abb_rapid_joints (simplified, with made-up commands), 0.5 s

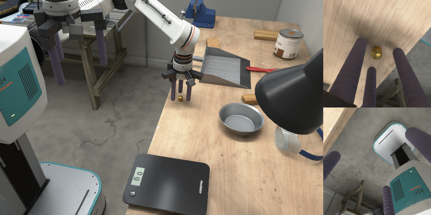R joints 153 35 71 101 98 126 -162, 424 -99 317, 0 0 -100, 0 -100 0, 116. L joints 120 43 61 94 -39 -98 25, 632 229 22, 0 0 -100, -75 -66 0, 50. Torso joints 602. Camera 743 -582 644, -17 75 -64, 97 23 1
T_ROB_R: MoveAbsJ [152.7,34.6,71.4,100.6,98.0,126.1,-161.9], v10, fine, tool0;
T_ROB_R: g_MoveTo 116.0;
T_ROB_L: MoveAbsJ [120.4,43.3,60.8,94.1,-38.8,-98.2,25.1], v10, fine, tool0;
T_ROB_L: g_MoveTo 50.3;
Set_torso [602.3];

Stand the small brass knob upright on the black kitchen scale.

T_ROB_L: MoveAbsJ [119.9,43.4,60.7,94.4,-39.6,-97.5,24.8], v20, fine, tool0;
T_ROB_L: g_MoveTo 12.3;
